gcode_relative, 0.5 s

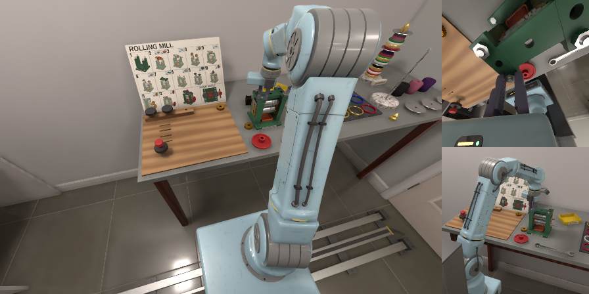R 534 -149 159, 0 0 -100, -39 -92 0, 16. Base. Camera 14 166 556, 61 -16 -78, -25 -97 0

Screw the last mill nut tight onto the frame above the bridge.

G91 G1 X0.8 Y-1.3 Z0.0 A0.0 B0.0 C2.9 S31.0
